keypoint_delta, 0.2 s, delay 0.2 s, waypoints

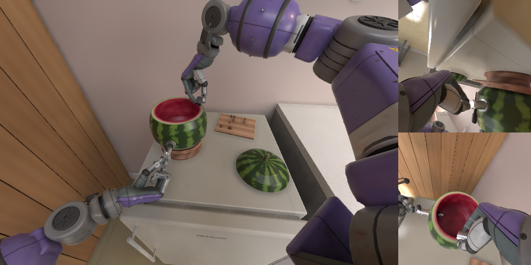R -4 235 439, 22 94 -27, -84 32 43, 9, tips 15 28 124, 16 60 125, 7 45 63, -10 43 56. L -105 344 263, 41 -35 84, -77 -63 11, 0, tips 15 -40 124, 17 -51 126, 6 -44 69, -10 -41 61. Base. Head -33 41. Camera 452, 0 66 76, 100 0 0

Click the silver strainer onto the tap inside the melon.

R449563498480483454492478439t501513497i502487496m500500500r500500500 L499500501498497501505503500t500496499i501505498m500500500r500500500 B500500500 E502499
